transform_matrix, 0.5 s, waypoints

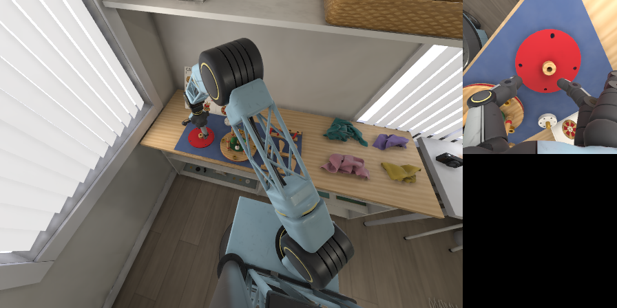R 574 577 105, 3 4 -100, 69 72 5, 69, tips 0 -47 176, 30 124 157, 0 45 178, -30 124 157. Base. Camera 5 222 899, 49 13 -86, 26 -96 0
matrix: -0.719 0.694 0.032 0.574 0.695 0.718 0.036 0.577 0.002 0.048 -0.999 0.105; gripper: 0.069; thumb: 0.000 -0.047 0.176; index: 0.030 0.124 0.157; middle: 0.000 0.045 0.178; ring: -0.030 0.124 0.157
base: 0.000 0.000 0.000

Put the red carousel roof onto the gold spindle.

matrix: -0.713 0.700 0.039 0.588 0.701 0.712 0.046 0.603 0.004 0.060 -0.998 0.070; index: 0.030 0.124 0.158; ring: -0.030 0.125 0.156
